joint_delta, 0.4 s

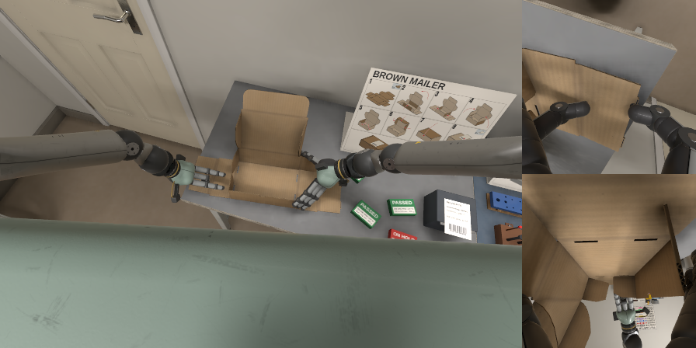R joints 65 44 -123 88 -7 16 -46, 446 -109 55, 5 71 -71, -100 5 -2, 126, tips 0 -98 131, 23 93 137, 0 92 137, -23 94 136. L joints 52 54 -100 95 -34 -15 26, 434 246 20, 14 -26 -96, 6 97 -25, 40, tips 0 30 129, 23 -101 130, 0 -28 131, -23 -100 132. Torso joints 918. Base. Head 3 66. Camera 113 3 822, 41 2 -91, 5 -100 0

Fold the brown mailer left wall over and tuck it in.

R488512511542500458533500t502504504i500500500m500494504r500498501 L516494499462484543452499t500499500i500498498m500500500r500497497 B500500500 E499499
